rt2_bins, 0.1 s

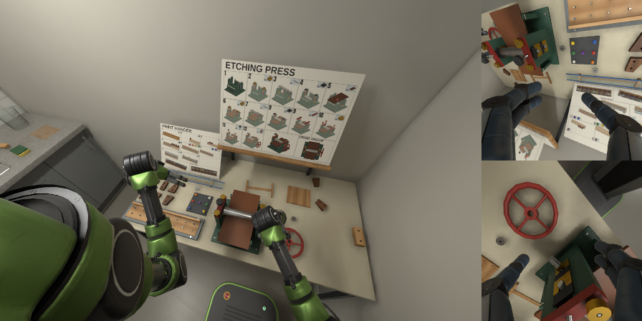R 407 -46 1009, -3 -1 -100, -78 63 2, 100, tips 0 -59 145, 12 58 147, -12 58 146. L 457 401 1174, 32 -40 -86, 24 91 -34, 60, tips 0 39 145, 12 -38 146, -12 -37 146. Base. Camera 107 21 1833, 62 17 -77, 26 -97 0

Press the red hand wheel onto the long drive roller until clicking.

0 127 114 116 129 129 125 51 128 128 128 128 128 128 128 128 128 128 128 128 128 128 128 134 128 128 128 128 128 128 128 128 128 128 128 128
